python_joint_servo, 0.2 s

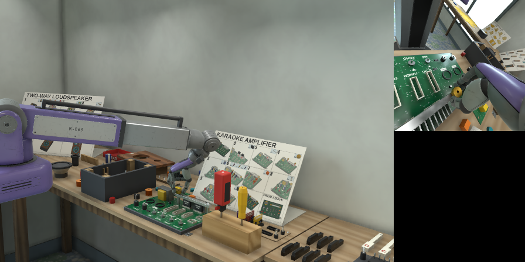R joints 23 81 218 22 -111 -141, 613 -185 74, -1 0 -100, -50 87 0, 20, tips 15 28 122, 24 62 123, 7 64 123, -9 31 78, -18 32 70. Torso joints 690. Base. Camera -519 -1331 646, 72 67 -21, 69 -73 3
arm.servo_j([0.410, 1.405, 0.218, 0.392, -1.929, -2.463])
arm.gripper.move(0.020)
arm.move_thumb(0.015, 0.028, 0.122)
arm.move_index(0.024, 0.062, 0.123)
arm.move_middle(0.007, 0.064, 0.123)
arm.move_ring(-0.009, 0.031, 0.078)
arm.move_little(-0.018, 0.032, 0.070)
torso.move(0.690)
base.move(0.000, 0.000, 0.000)

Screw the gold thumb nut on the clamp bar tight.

arm.servo_j([0.416, 1.405, 0.217, 0.408, -1.917, -2.431])
arm.gripper.move(0.003)
arm.move_thumb(0.017, 0.044, 0.117)
arm.move_index(0.022, 0.056, 0.121)
arm.move_middle(0.006, 0.058, 0.120)
arm.move_ring(-0.008, 0.030, 0.074)
arm.move_little(-0.017, 0.031, 0.066)
